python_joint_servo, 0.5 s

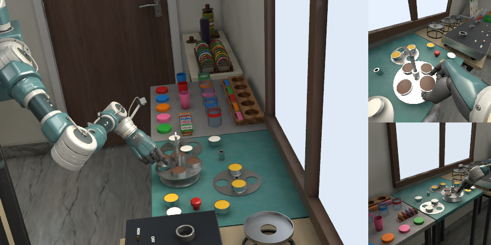R joints 32 56 -69 121 6 -96 157, 464 -246 888, 52 12 -85, 14 -99 -5, 29, tips 15 15 124, 15 73 125, 7 45 62, -10 42 56, -22 42 51. Torso joints 783. Base. Camera 125 -1631 1745, 26 85 -46, 94 -34 -9
arm.servo_j([0.558, 0.973, -1.201, 2.116, 0.109, -1.682, 2.739])
arm.gripper.move(0.029)
arm.move_thumb(0.015, 0.015, 0.124)
arm.move_index(0.015, 0.073, 0.125)
arm.move_middle(0.007, 0.045, 0.062)
arm.move_ring(-0.010, 0.042, 0.056)
arm.move_little(-0.022, 0.042, 0.051)
torso.move(0.783)
base.move(0.000, 0.000, 0.000)

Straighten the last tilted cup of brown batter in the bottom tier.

arm.servo_j([0.559, 0.965, -1.228, 2.081, 0.095, -1.652, 2.757])
arm.gripper.move(0.014)
arm.move_thumb(0.015, 0.027, 0.122)
arm.move_index(0.016, 0.061, 0.123)
arm.move_ring(-0.011, 0.042, 0.056)
arm.move_little(-0.022, 0.042, 0.050)
torso.move(0.784)
